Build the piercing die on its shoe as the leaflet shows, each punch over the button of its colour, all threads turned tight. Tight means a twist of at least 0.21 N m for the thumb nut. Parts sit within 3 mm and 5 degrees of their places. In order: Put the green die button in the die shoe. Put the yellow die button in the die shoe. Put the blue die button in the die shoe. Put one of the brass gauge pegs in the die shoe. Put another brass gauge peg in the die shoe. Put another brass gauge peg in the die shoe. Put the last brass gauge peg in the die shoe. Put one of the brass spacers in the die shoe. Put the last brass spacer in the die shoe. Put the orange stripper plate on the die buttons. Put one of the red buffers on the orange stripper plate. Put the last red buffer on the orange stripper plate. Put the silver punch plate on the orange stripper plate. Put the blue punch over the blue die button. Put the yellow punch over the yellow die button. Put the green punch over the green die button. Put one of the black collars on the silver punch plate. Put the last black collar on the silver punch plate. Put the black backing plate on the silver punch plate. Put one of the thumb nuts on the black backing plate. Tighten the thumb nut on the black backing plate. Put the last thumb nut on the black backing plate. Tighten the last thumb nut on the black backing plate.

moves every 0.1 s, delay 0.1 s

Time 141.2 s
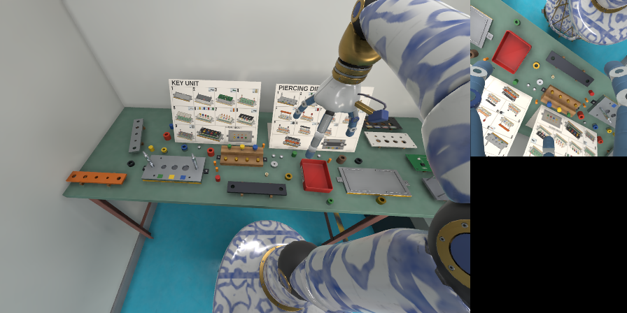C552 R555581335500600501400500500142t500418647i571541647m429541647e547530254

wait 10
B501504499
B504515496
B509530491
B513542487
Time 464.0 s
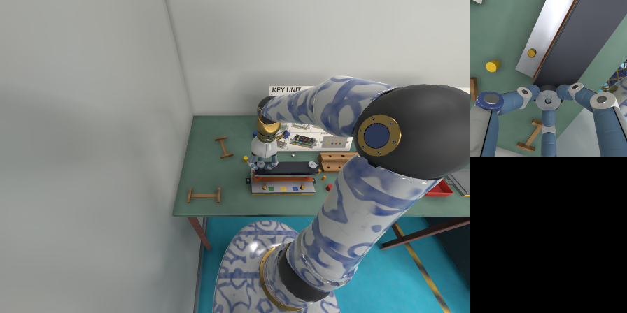C552 R525638350500600500490500401026t500478646i518510646m482510647e546532284

R501499499500561500500m517491491
R501499499500562499500
R501499499500563499500i486492493
R501499499500562500500
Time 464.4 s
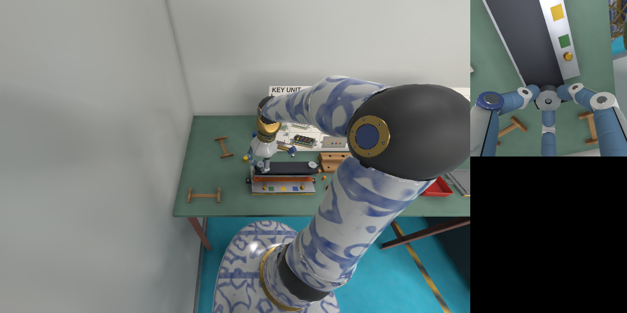C552 R525638350500600500418500442025t500479646i517510646m482510646e544532283

R501499499501562500500
R501499499500562499500
R501499499500562499500
R501499499500562500500
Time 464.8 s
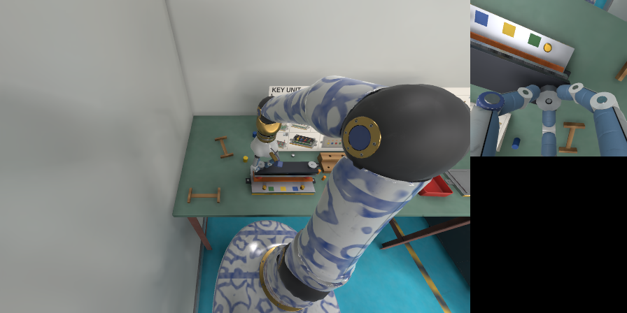C552 R525638350500600500403500526025t500479646i518510646m482511646e542532283

R501499499501562500500
R500499499500562500500
R500499499500563499500
R500499499500562499500
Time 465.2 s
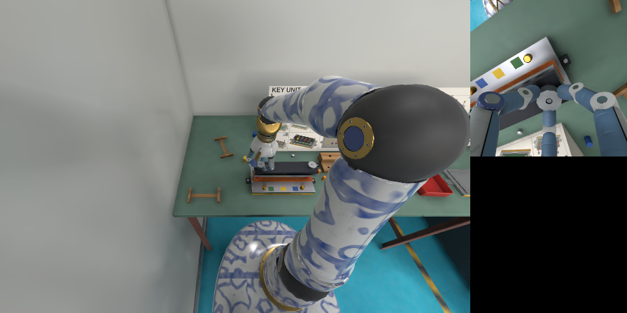C552 R525638350500600500459500591025t500480646i518510646m483511646e540532283

R500499499501562500500
R500499499501562500500
R500499499500562500500i484493492
R500499499500562500500
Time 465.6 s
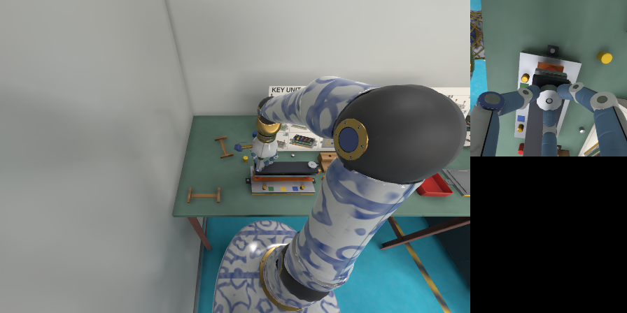C552 R525638350500600500544500590025t500480646i518510646m483511646e539532282

R500499499500561500500
R500499499500561499500
R501499500500561499500
R501499500500561499500
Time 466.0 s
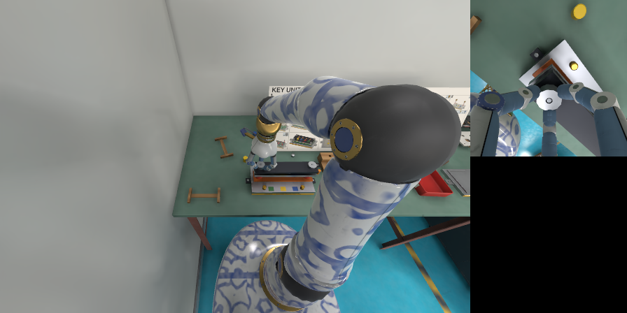C552 R525638350500600500597500523025t500479646i518510646m483511646e538532282

R501499499501561500500
R501499499501560500500
R500499499500555500500
R500499500500547500500t500509496i488496495m511493494
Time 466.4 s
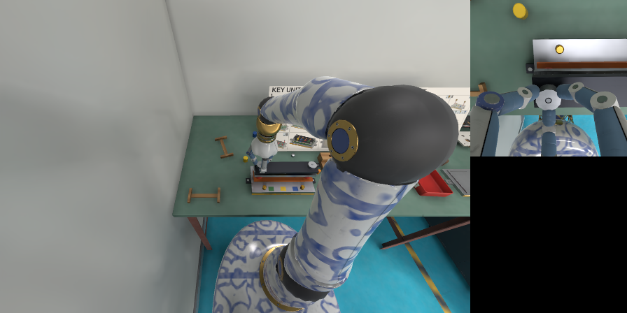C552 R525638350500600500581500441025t500479646i518509646m483510646e537532282

R501499500500533499500t500503499i496499499m504498499
R501499499500518499500t500499500i501500500m500501500
R501499500500499500500t500499500i501501500m499501500
R501499500500482500500t500499500i501501500
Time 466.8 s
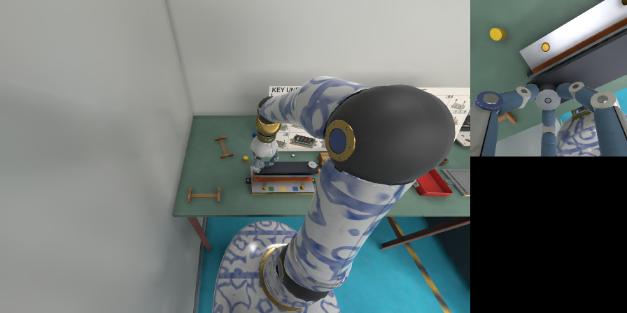C552 R525638350500600500551500414028t500477647i520509646m482511647e537532282

R500500500500463500500t500499500i502502500m499501500e505500501
R500500500499449500500t500497499i503502500m497502499
R501500500499441501500
R500500500500440501500t500498500i502501500m497502500
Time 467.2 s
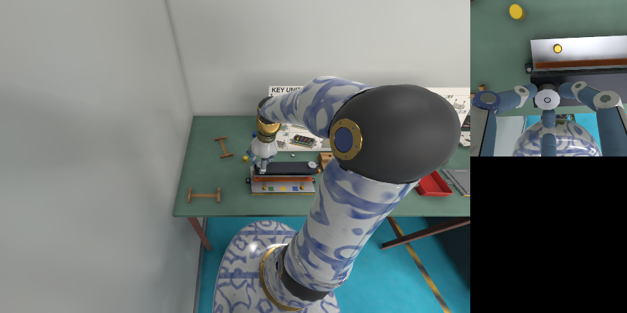C552 R525638350500600500590499456034t500474646i522511646m479512646e538532283

R500500500500441500500i501501500m498501500
R500499500500440500500i501501500
R500500500499440500500i501501500m499500500
R500500500499441500500
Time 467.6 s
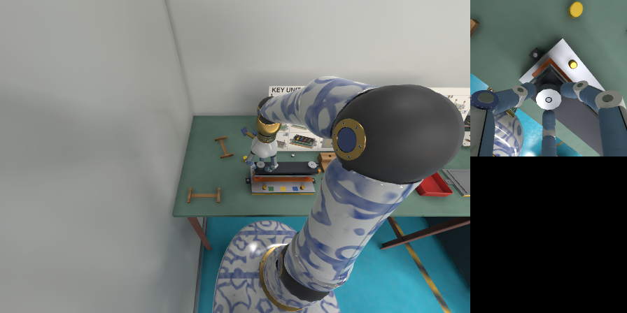C552 R525638350500600500592500539037t500473646i523513646m477514646e539532282

R500500500499440501500
R500500500500440501500i500501500
R500500500500441500500
R500499500500441500500
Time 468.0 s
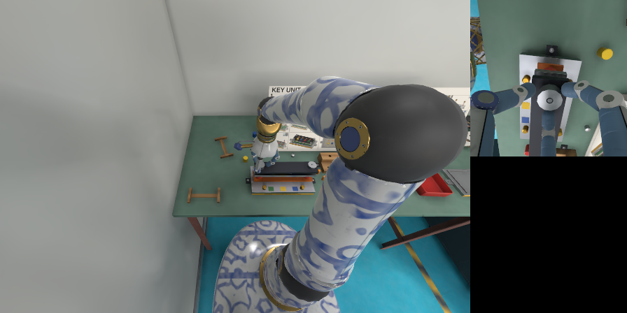C552 R525638350500600500531500595038t500473646i524513646m477513646e540532283

R500499500499440500500
R500500500499440500500
R500500500499441500500
R500500500500440501500
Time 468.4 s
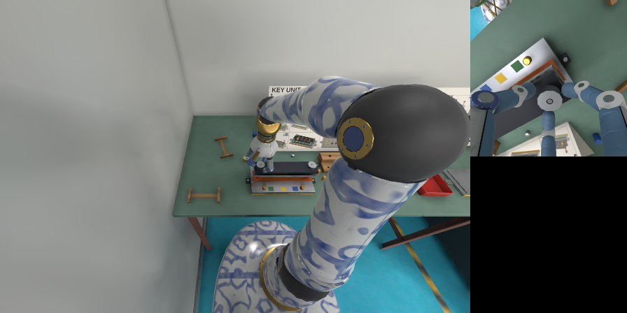C552 R525638350500600500449500586038t500473646i523514646m477513646e540532283

R500500500500440501500
R500500500500441500500e506501502
R500499500500440500500
R501499500499440500500
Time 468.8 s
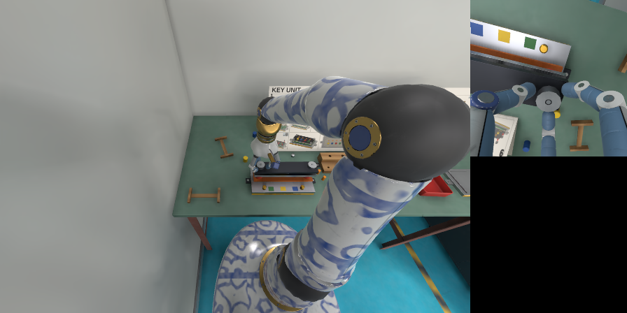C552 R525638350500600500401500517038t500473646i523514646m477513646e542532283

R500500500499441500500
R500500500500441500500
R500500500500441500500
R500500499500441500500
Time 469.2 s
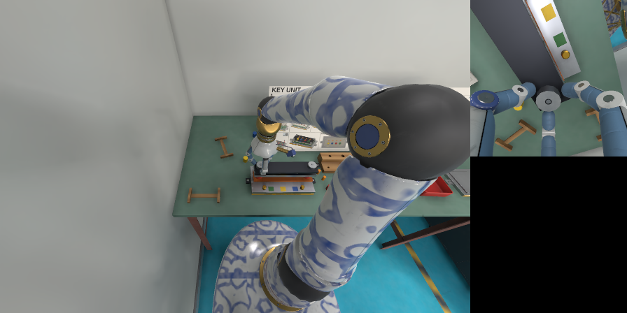C552 R525638350500600500423500437038t500473646i523514646m477513646e544532283

R500500500499440500500
R500500500499442500500t500502500i498499500m502499500
R500500500500453501500t500505500i494496500m504498500
R501500500500465501500i497498500
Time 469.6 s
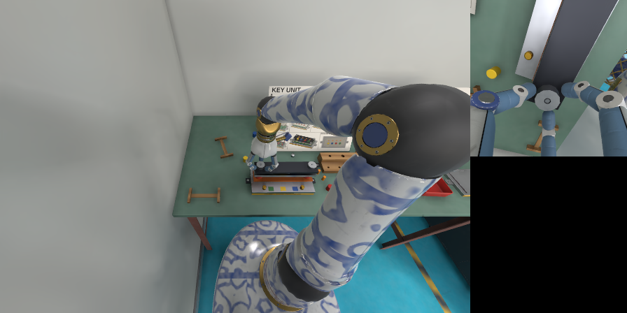C552 R525638350500600500494500400036t500474646i523513646m478513646e546533284

R501499500500481500500t500505500i496498500m504498500e506501501
R500499500500493500500t500499500i496498500m504498500
R500500500500499500500t500499500m504498500
Rt500505498i497498498m504498498
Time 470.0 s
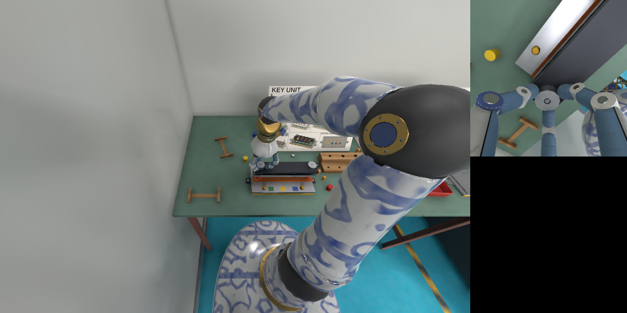C552 R525638350500600500519500402029t500476647i518511647m481511647e548533284

Rt500510496i491495495m509495495
Rt500513495i487492493m513492493
Rt500509497i490494495m511493495
R500499500500508500500
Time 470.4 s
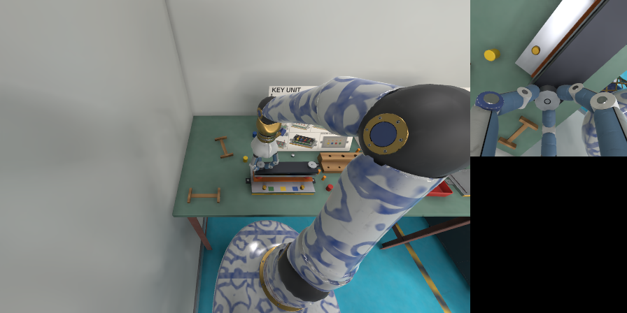C552 R525638350500600500519500402025t500479646i517510646m482511646e548533285

R500499500500521500500
R500500500500536500500
R500500500501550500500
R500500500501558500500t500509496i489494494m511493494
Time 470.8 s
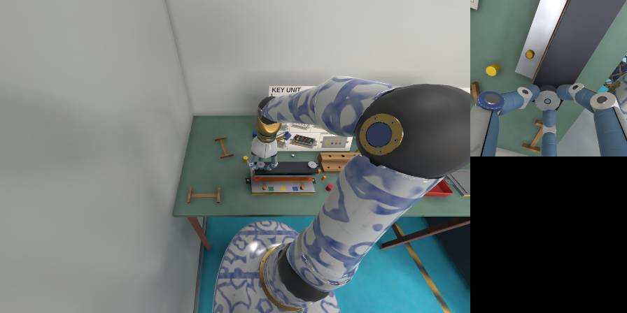C552 R525638350500600500482500402025t500479646i518510646m483511646e547533284

R500499500500561500500t500511496i487493494m512491494
R500499500500561500500t500512495i485493493m514490492
R501500500500561499500
R501500500500562499500i485492492
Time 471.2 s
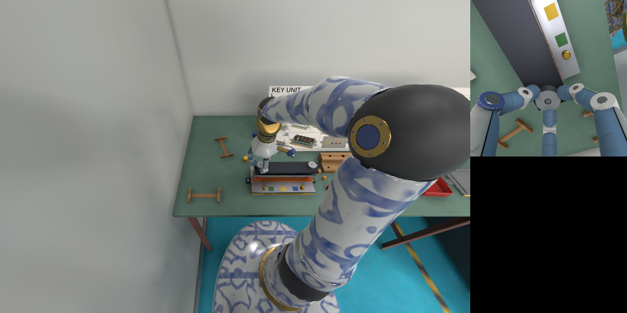C552 R525638350500600500413500450025t500479646i517511646m483511646e544532283

R501499500500562500500m515489492
R501499500500561500500
R501500500500561500500
R501500500500562500500
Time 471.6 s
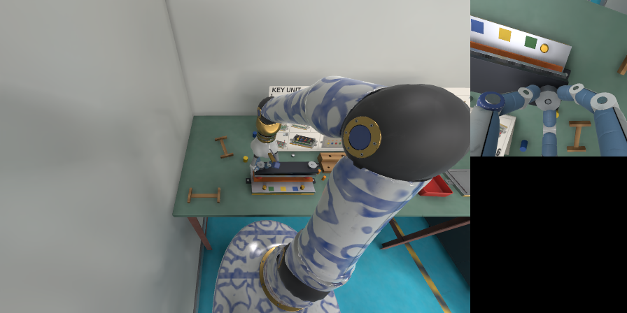C552 R525639350500600500406500535025t500480646i517511646m483512646e542532283

R501499499500562499500
R501499499500561499500
R501500499500561499500
R501500499501562500500
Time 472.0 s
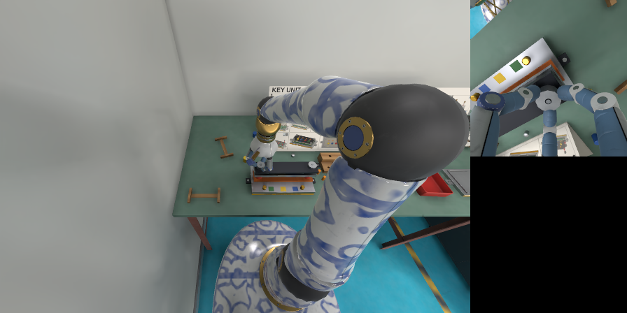C552 R525639350500600500467500594025t500480646i517511646m483512646e541532283

R501500499501562500500
R501499499500562500500
R501499499500562500500
R501500498500561499500i483493492m513489492
